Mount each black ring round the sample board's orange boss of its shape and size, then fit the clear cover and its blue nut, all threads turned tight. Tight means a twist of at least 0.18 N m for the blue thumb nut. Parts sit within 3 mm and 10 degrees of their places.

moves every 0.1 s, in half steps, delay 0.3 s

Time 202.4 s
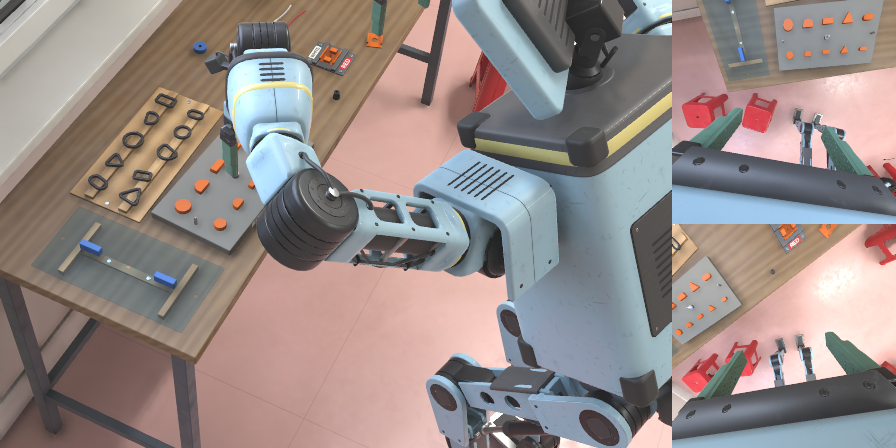C552 R549794596499600501573500569110e622752617 L490795509501600500572500569110e507740434

hold
B501499502
B502497508
B504495516
B506492524
B509489532
B511487540
B513485547
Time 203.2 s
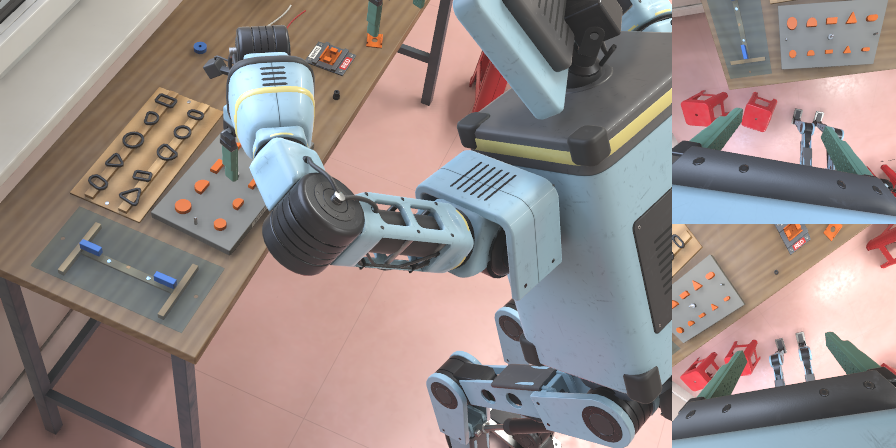C552 R545794594499600501569500572110e617752619 L490795506501600500569500572110e510740431

B514483553
B516481559
B517479565
B519477569
B520476573
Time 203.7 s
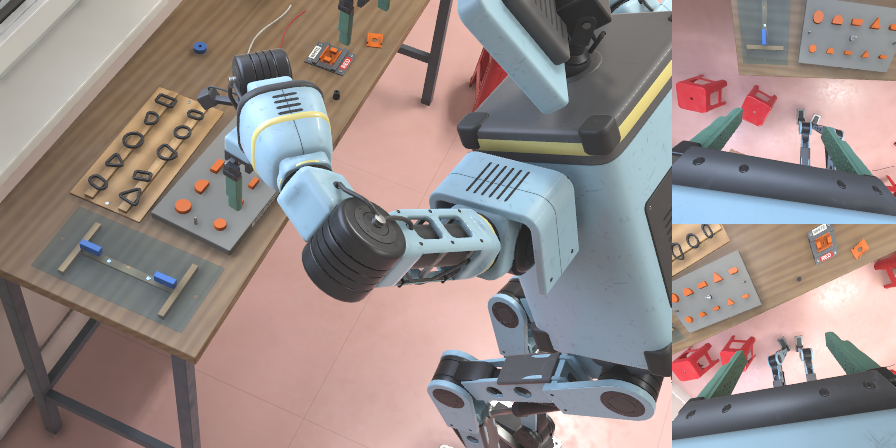C552 R528794588499600501555500584110e594752626 L491795491501600500555500584110e524740421

B521475577
B522475579
B523474581
B523474581
B523474582
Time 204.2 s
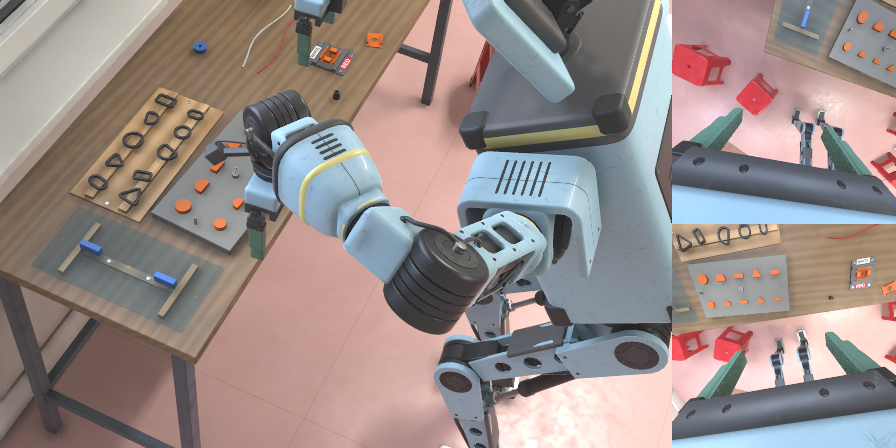C552 R507794573499600500529500596110e559752628 L498795469500600500529500596110e550740412

B523474582
B522475580
B521476577
B521476574
B520477571
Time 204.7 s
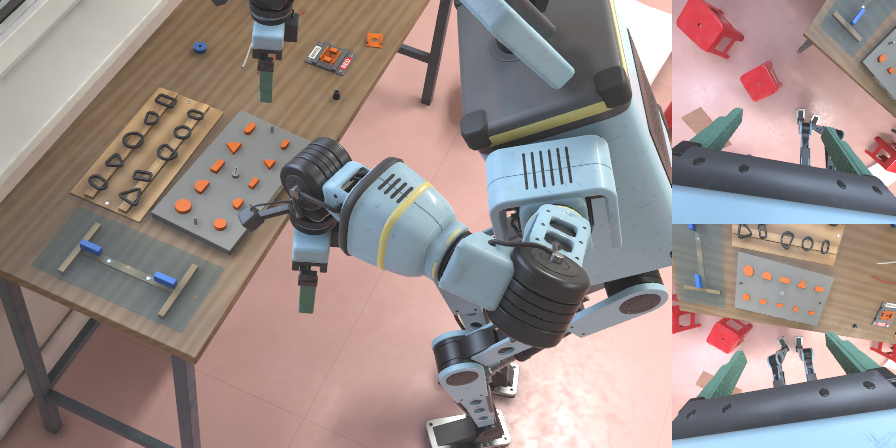C552 R488794550499600500498500600110e522752619 L513795449500600500498500600110e579740410

B518478567
B516480561
B515482554
B513485548
B511487542
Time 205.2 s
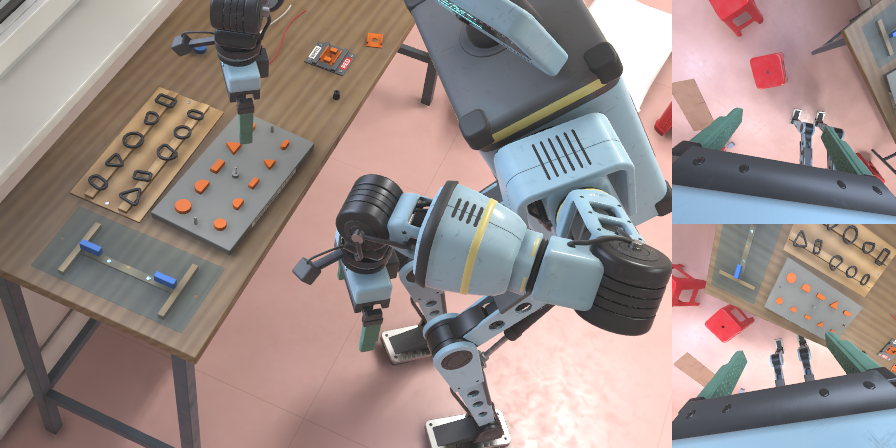C552 R480794529499600500474500597110e498752605 L528795437500600500474500597110e600740414

B509489535
B507490527
B505493519
B503496511
hold
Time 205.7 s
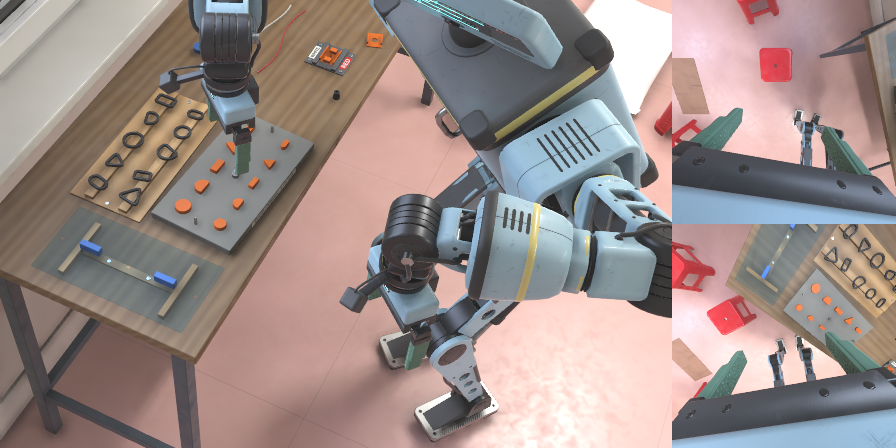C552 R477794513499600500458500591110e480752589 L540795430500600501458500591110e617740422

hold
hold
hold
hold
B500501500
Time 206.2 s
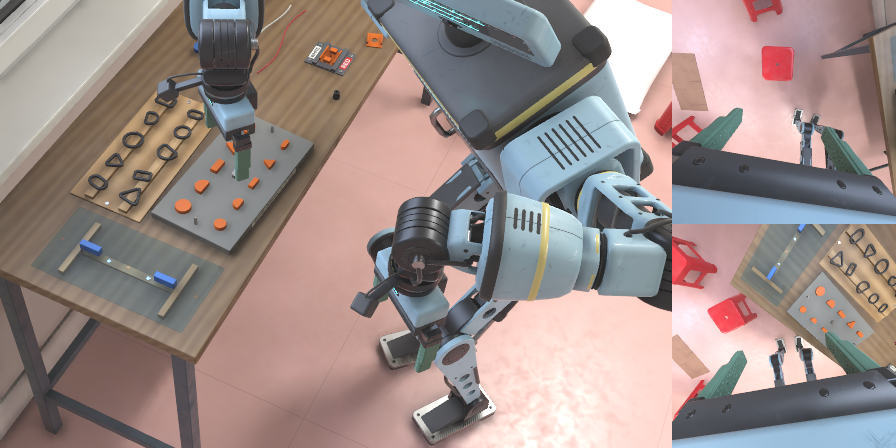C552 R477794511499600500456500590110e478752588 L542795430500600501456500590110e618740423

B498507500
B496515500
B494521500
B494521500
B495516500
hold
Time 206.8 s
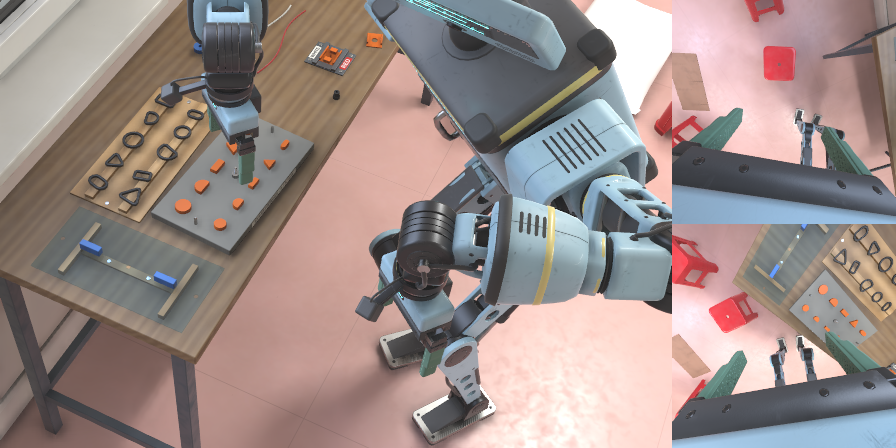C552 R480794507499600500456500590110e482752583 L545795426500600500456500590110e622740419

hold
hold
hold
hold
hold
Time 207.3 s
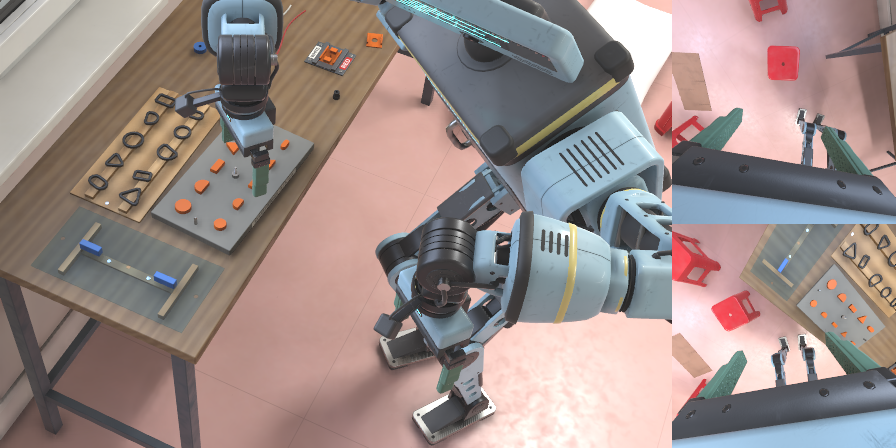C552 R483794504499600500456500590110e485752580 L548795422500600500456500590110e625740415

hold
hold
R492520529500508500500
R483538559500514500460
R476548577500518500460
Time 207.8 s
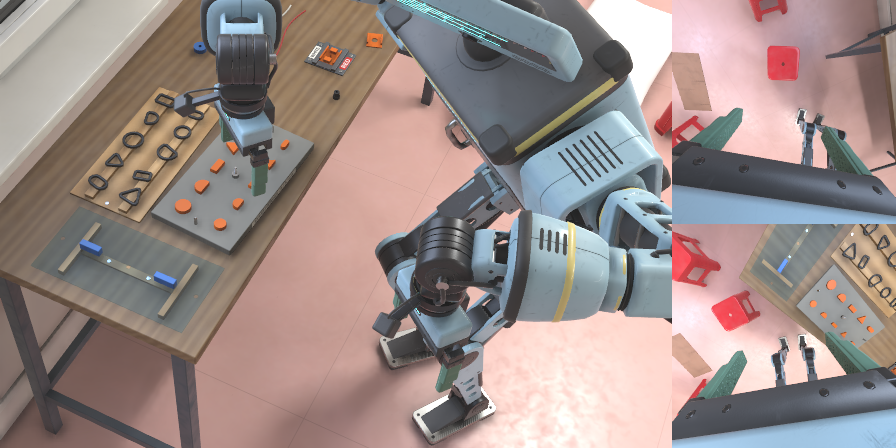C552 R483794504499600500456500590110e485752580 L548795422500600500456500590110e625740416

R477550583500520500460
R479554583500520500460e489526587
R477554585500520498463e495526584
R477552583500520498500e501524584
R477554585502520500500
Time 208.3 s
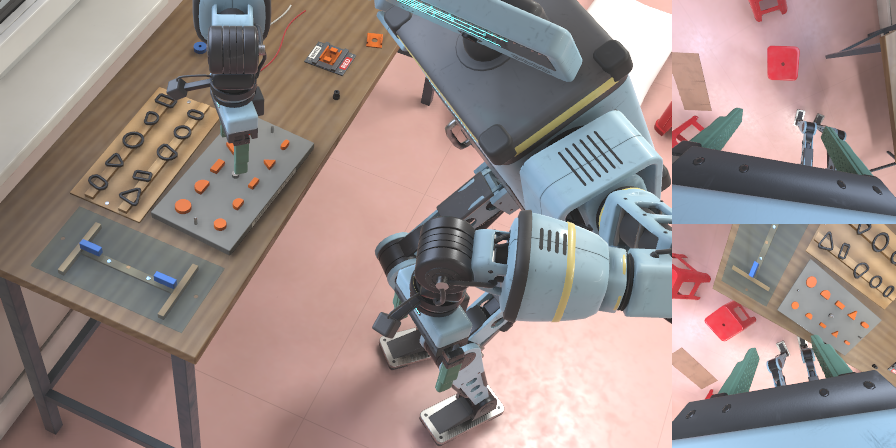C552 R478805522499600500470500595066e480757596 L548795422500600501456500590110e625740416

R477554583502520500500
R477554583500520498500
R477554583500520500500
R477554583500520500500
R477554583500520500500
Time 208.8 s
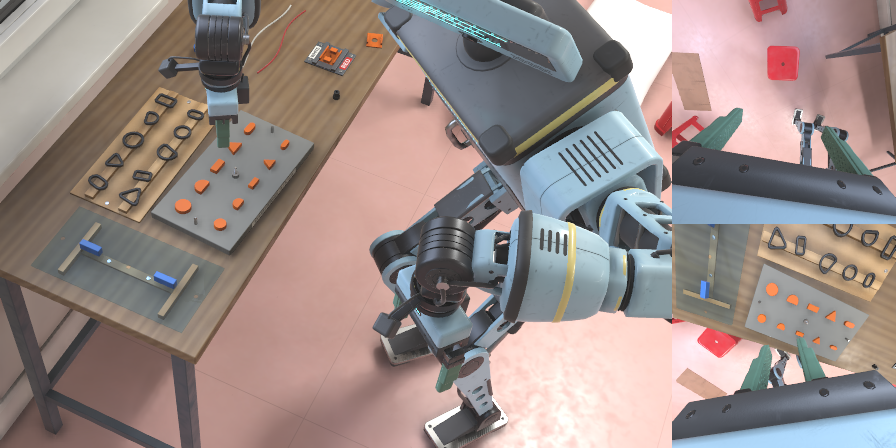C552 R471820545499600500489500599036e481765619 L548795422500600501456500590110e625740415

R477554585502520500500e530524566
R477552585502518500500e532522562
R475550584500518500500e535524560
R475552586500520500500e537522558
R475550584500520500500
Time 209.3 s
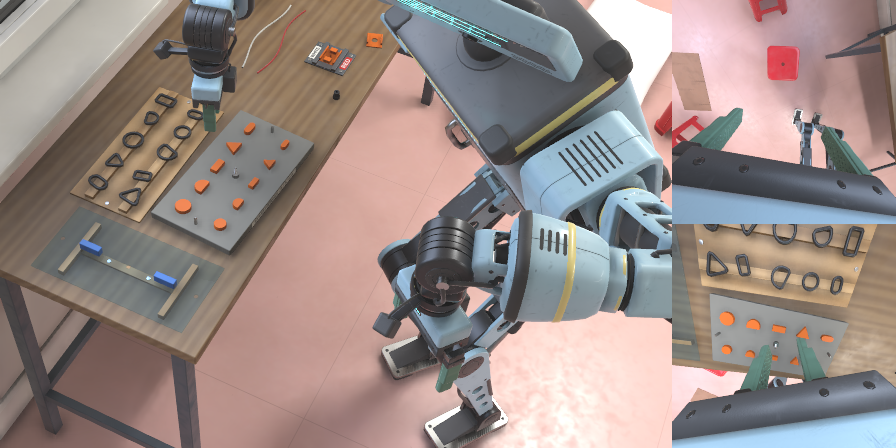C552 R464837570500600500509500600036e489775643 L548795422500600501456500590110e625740415

R477550583500520500500
R477552581502518500500
R482552567502516500500
R487544547500514502500
R493526524500508502500
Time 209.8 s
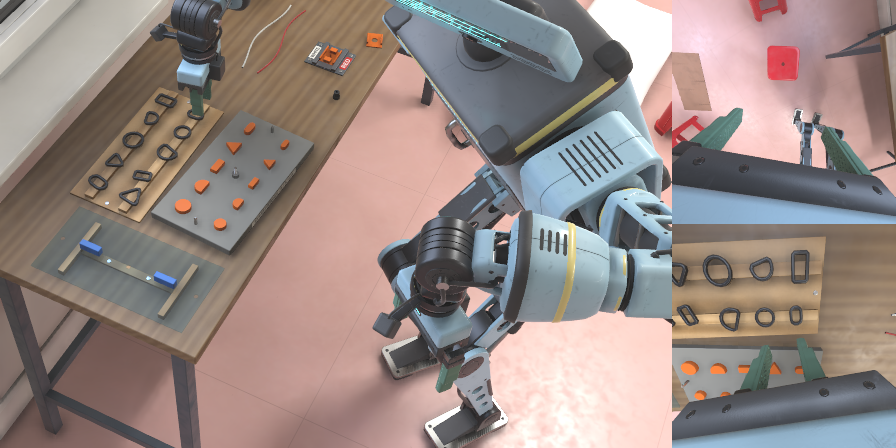C552 R458850591500600500526500597036e497780655 L548795422500600501456500590110e625740415

hold
hold
hold
hold
R495512488500504500500
R491524480500508498500
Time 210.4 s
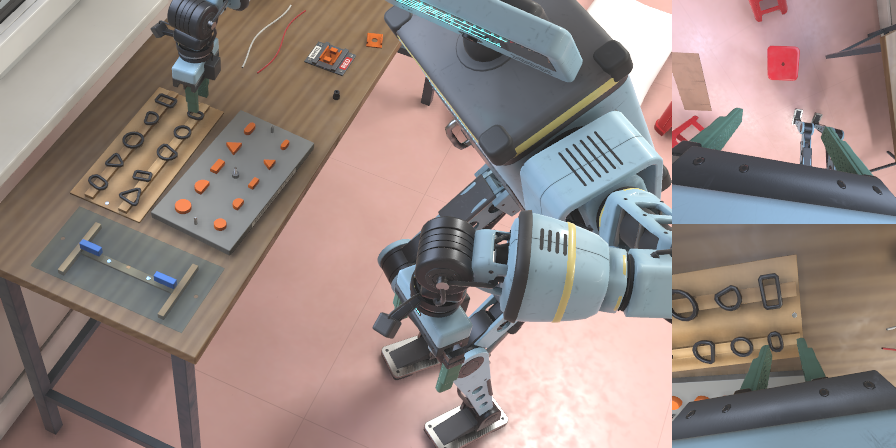C552 R455857600500600500534500594036e501783659 L548795422500600500456500590110e625740416

R493528484
R498524494
R500514500
hold
hold
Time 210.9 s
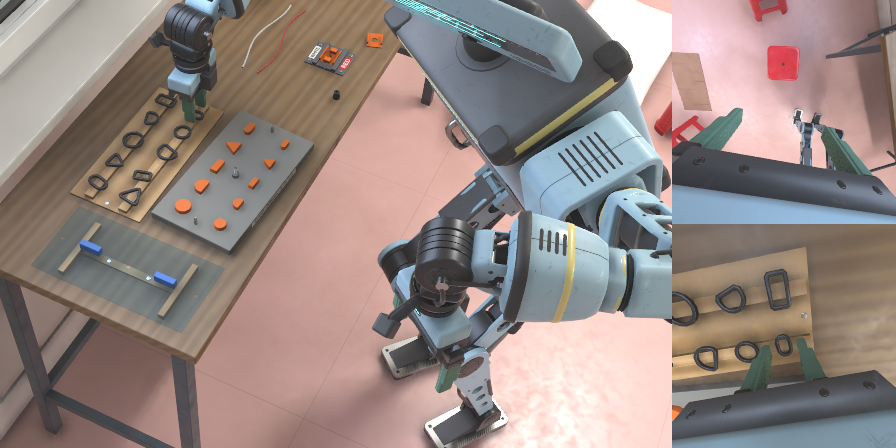C552 R454863597501600500537500593036e498784656 L548795422500600500456500590110e625740415

R500500500500500502480
hold
hold
hold
hold
R500500500500500500493
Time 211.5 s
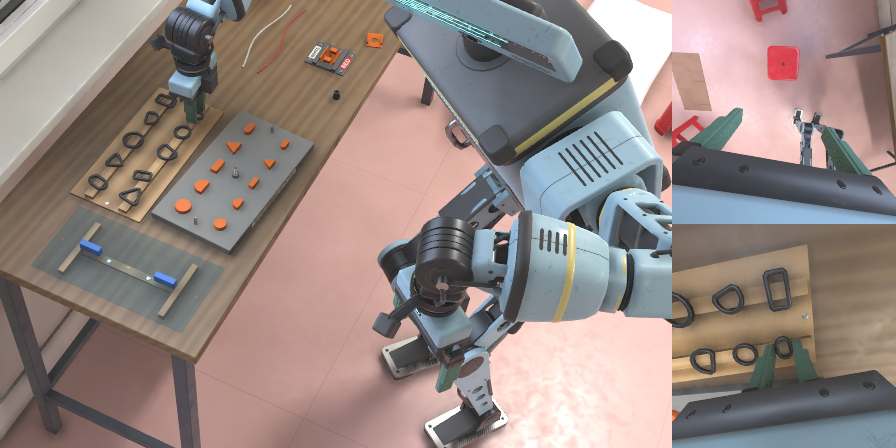C552 R454863597500600500537500593022e498785656 L548795422500600500456500590110e625740416

R500500500500500500504
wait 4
R500484498500510500500
R502468498500520500500
R508464494500528500500
R513470489500532498500
R519474485500534498500e500490500
R523476481500536500500e500488500
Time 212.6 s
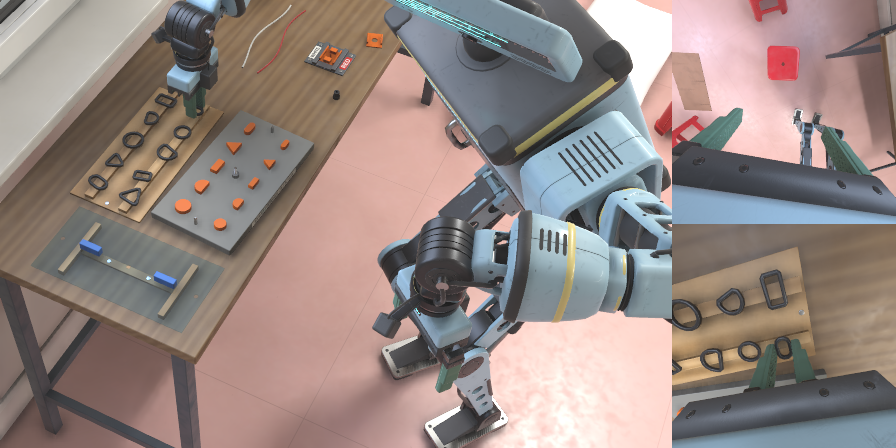C552 R454859597500600500546500589022e498784656 L548795422500600500456500590110e625740416

R525478481500536500500
R525478481500536500500
R525478481500536500500
R525480479500534500500
R525484479500534500500
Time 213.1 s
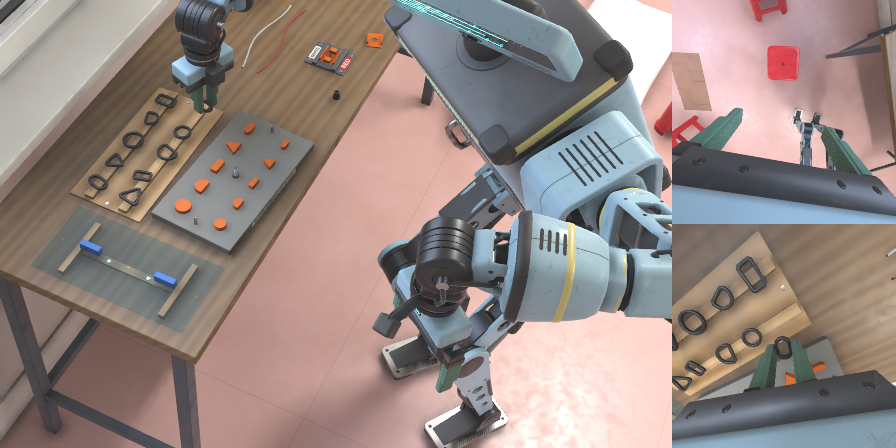C552 R461851591500600500575500566022e499781657 L548795422500600500456500590110e625740415

R525486477500536500500
R529490476500536498500
R535494476500536498500
R543498478500534500500
R549500479500534500500e496494494
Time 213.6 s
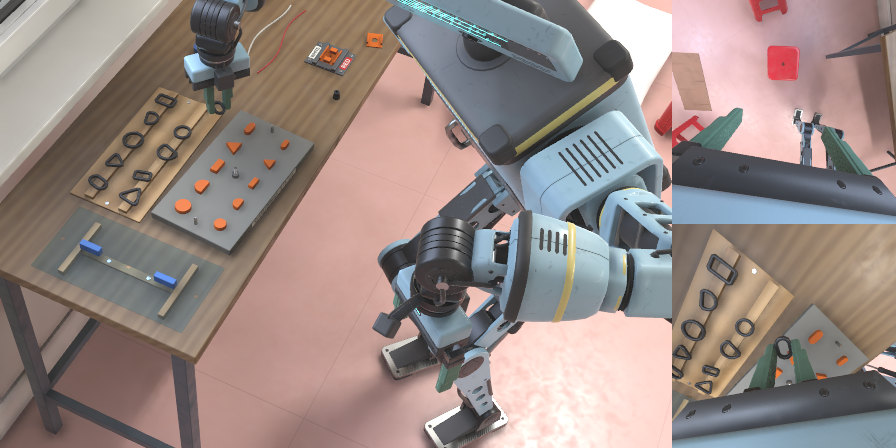C552 R468847585500600500593500537022e498781656 L548795422500600500456500590110e625740415

R553504483500536500500
R557508485500536500500
R559512487500536498500
R557512487500536498500
R551514489500536500500
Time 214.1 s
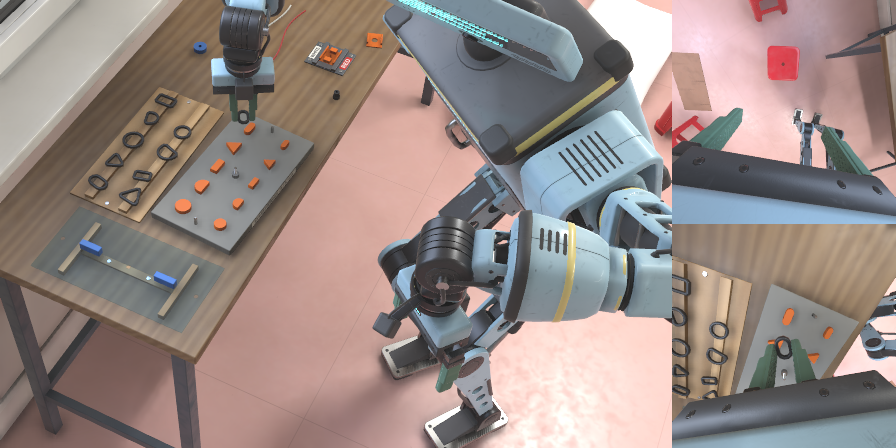C552 R480847580500600500600500508022e497780655 L548795422500600500456500590110e625739416

R548516491500536500500
R540520494500536500500
R530522494500536500500
R522522497502536500500e491506490
R514522499502532500500e491502490
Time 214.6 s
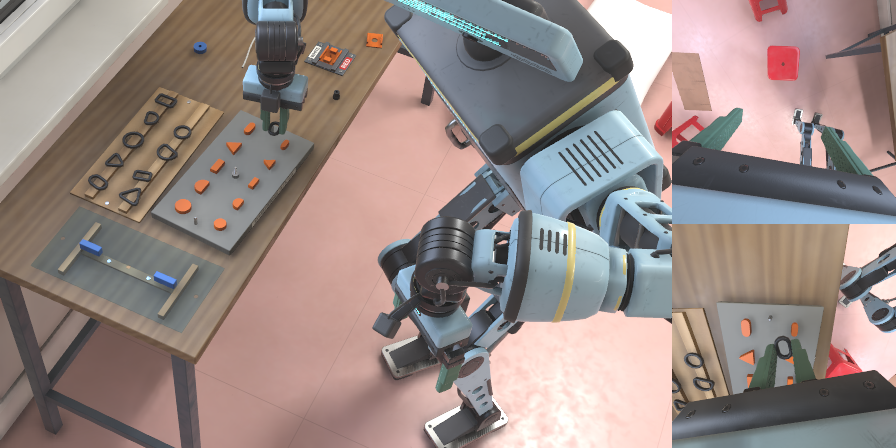C552 R495852577499600499596500471022e496783653 L548795422500600500456500590110e625740415

R506514500500520500500
hold
hold
hold
R498512504500498498500
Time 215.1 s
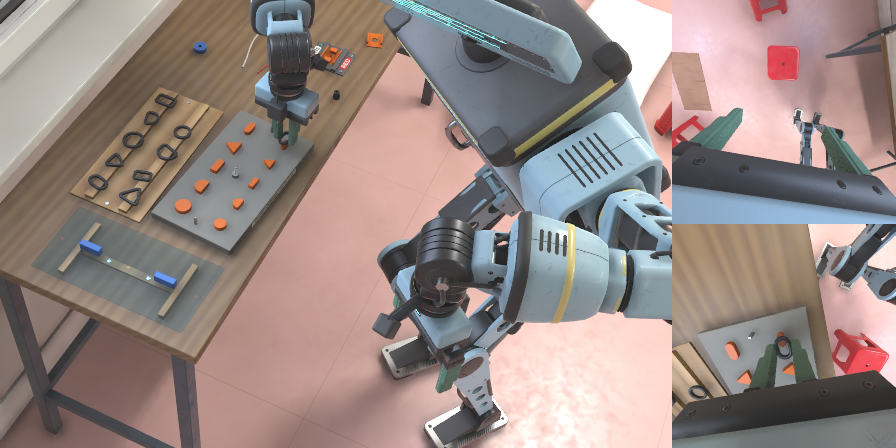C552 R499856577499600500587500450022e495784652 L548795422500600500456500590110e625740416

R498522506
R498522506500498500500
R500518504500498500500
R500516500
R500514500
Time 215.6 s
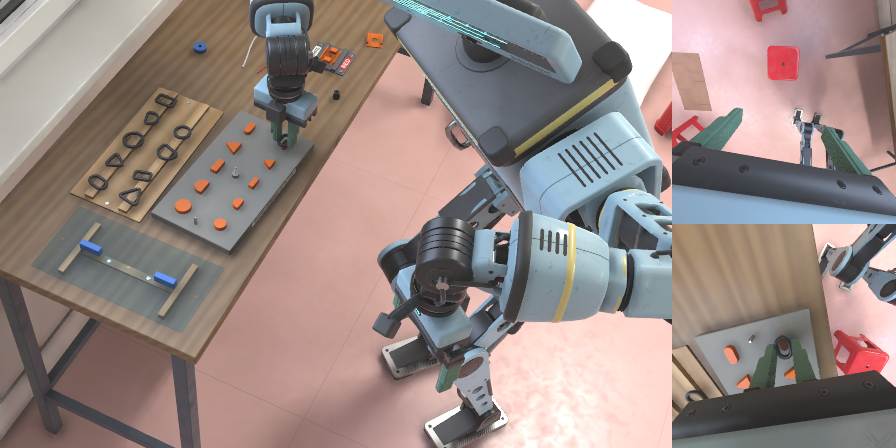C552 R498860578500600500587500451022e495785652 L548795422500600500456500590110e625740416

hold
hold
R500502500500500500510
R500502500500500500507
R500502500
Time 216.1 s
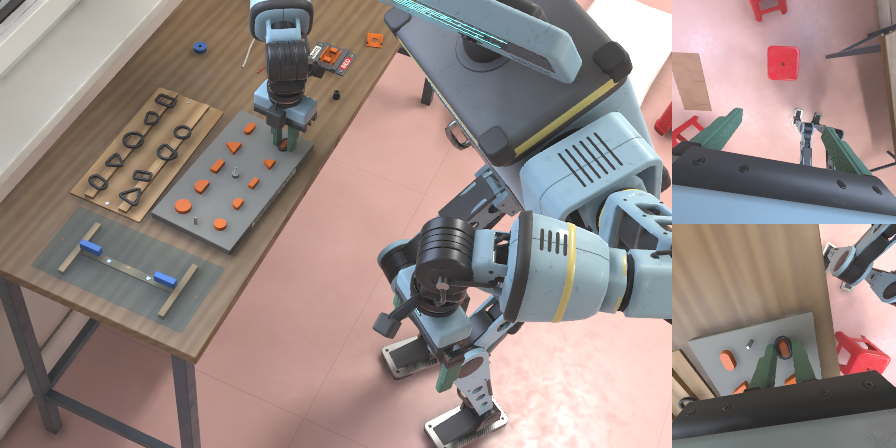C552 R498862578500600500587500451022e495786652 L548795422500600500456500590110e625740416

hold
R500496500500498500500
R498478500500492500500
R492460498500484500500
R480456495500476498500
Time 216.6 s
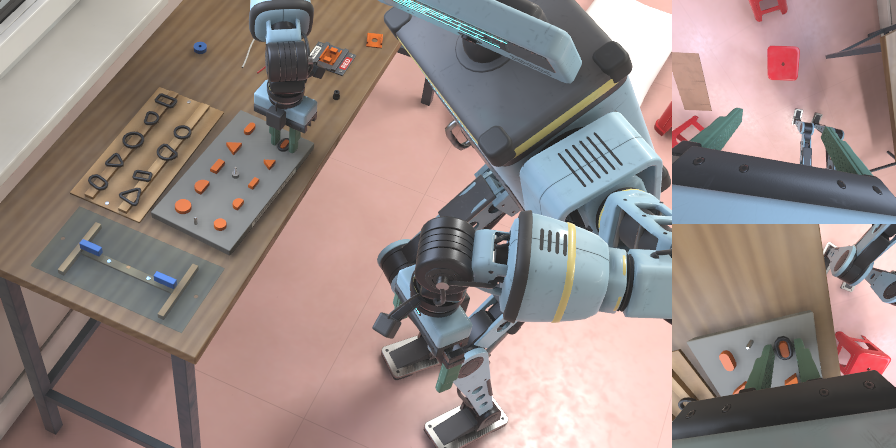C552 R499862578500600500588500452029e495786652 L548795422500600500456500590110e625740416

R463460492500468498517
R449464489500464500500
R439468487500464500500e489478489
R433472488500464500500
R431478488500464500500
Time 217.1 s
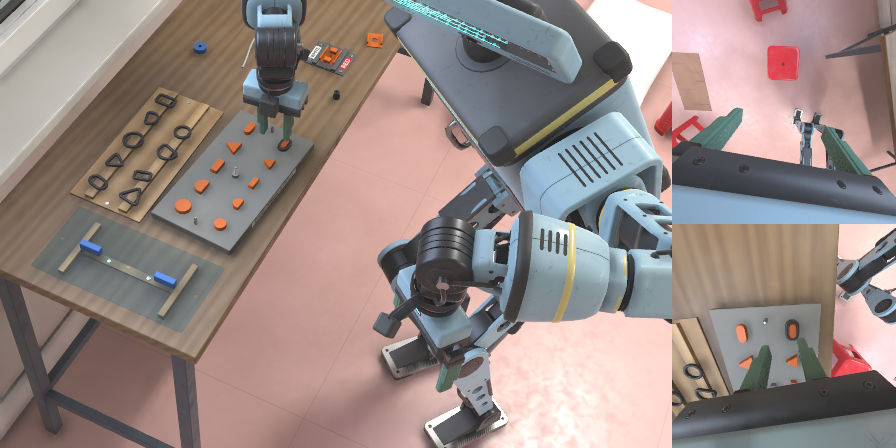C552 R491851577501600500597499475046e495782652 L548795422500600500456500590110e625740416

R433486490500464500500
R435492492498464502500
R440500493498464502500
R442504497500464502500
R442506495500464500500e487494481
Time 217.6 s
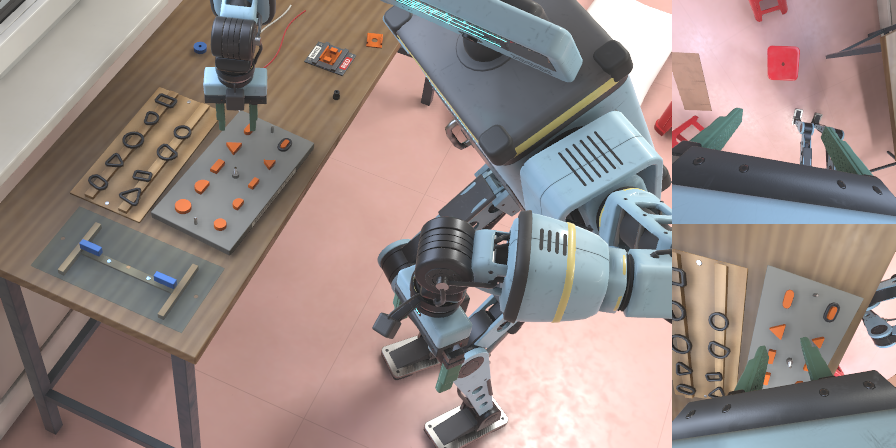C552 R473846573501600500600499509046e491779647 L548795422500600500456500590110e625740415

R440506495500464500500
R438508494500464502500
R436514494500466502500
R436520494500464500500
R442528495500464500500
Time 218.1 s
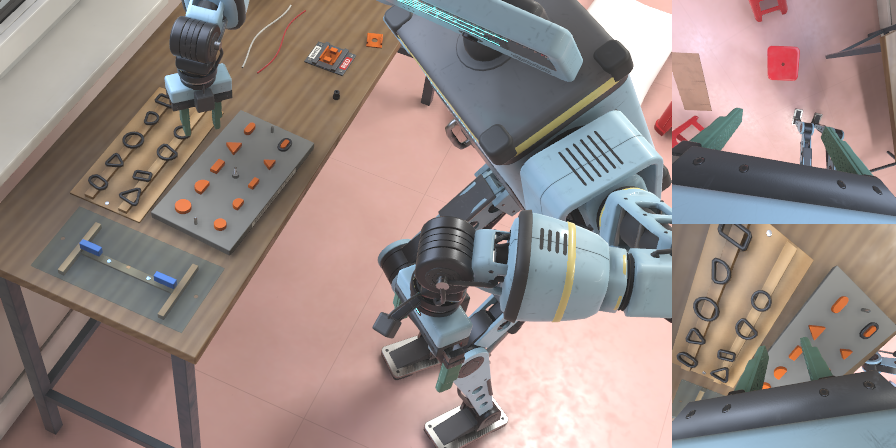C552 R458847572501600500592499539046e488779642 L548795422500600500456500590110e625739416

R456534497498466502500
R470536498498468502500
R484522499500480500500
hold
R500500500
